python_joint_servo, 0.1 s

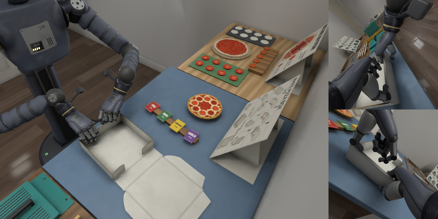R joints 28 29 -54 119 3 -79 54, 502 -75 19, 20 3 -98, 97 13 20, 2, tips 17 47 119, 20 66 125, 4 64 124, -12 62 121, -27 64 109. L joints 46 26 -48 94 75 -70 -34, 520 16 63, 3 -14 -99, -17 98 -14, 30, tips 16 -16 107, 16 -78 107, 6 -43 75, -10 -40 66, -22 -39 60. Torso joints 719. Base. Camera 1118 -333 821, -44 54 -72, 75 66 3
right.servo_j([0.494, 0.512, -0.938, 2.079, 0.049, -1.376, 0.936])
right.gripper.move(0.002)
right.move_thumb(0.017, 0.047, 0.119)
right.move_index(0.020, 0.066, 0.125)
right.move_middle(0.004, 0.064, 0.124)
right.move_ring(-0.012, 0.062, 0.121)
right.move_little(-0.027, 0.064, 0.109)
left.servo_j([0.800, 0.451, -0.829, 1.649, 1.304, -1.215, -0.588])
left.gripper.move(0.030)
left.move_thumb(0.016, -0.016, 0.107)
left.move_index(0.016, -0.078, 0.107)
left.move_middle(0.006, -0.043, 0.075)
left.move_ring(-0.010, -0.040, 0.066)
left.move_little(-0.022, -0.039, 0.060)
torso.move(0.719)
base.move(0.000, 0.000, 0.000)

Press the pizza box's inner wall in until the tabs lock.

right.servo_j([0.495, 0.511, -0.937, 2.076, 0.050, -1.377, 0.937])
right.gripper.move(0.000)
right.move_thumb(0.021, 0.071, 0.103)
right.move_index(0.020, 0.046, 0.117)
right.move_middle(0.005, 0.055, 0.121)
right.move_ring(-0.011, 0.058, 0.120)
left.servo_j([0.794, 0.443, -0.832, 1.601, 1.328, -1.210, -0.658])
left.move_index(0.016, -0.077, 0.107)
left.move_little(-0.021, -0.038, 0.059)
